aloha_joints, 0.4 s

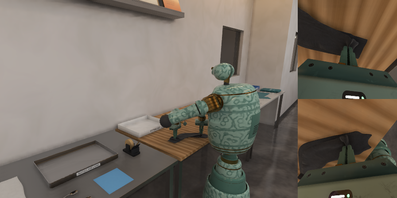R joints 42 30 -68 128 98 -138 8, 303 -100 34, 0 0 -100, -82 -58 0, 4. L joints 68 35 -84 108 97 -106 108, 417 134 32, -1 1 -100, -5 100 1, 4. Torso joints 323. Base. Camera -474 1359 706, 68 -70 -22, -71 -70 -1
[1.179, 0.614, -1.458, 1.881, 1.693, -1.843, 1.890, 0.03, 0.731, 0.520, -1.185, 2.229, 1.703, -2.408, 0.137, 0.03, 0.323, 0.000, 0.000, 0.000]

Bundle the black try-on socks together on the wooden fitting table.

[1.154, 0.597, -1.465, 1.860, 1.654, -1.822, 1.882, 0.02, 0.680, 0.499, -1.161, 2.193, 1.640, -2.398, 0.082, 0.01, 0.324, 0.000, 0.000, 0.000]
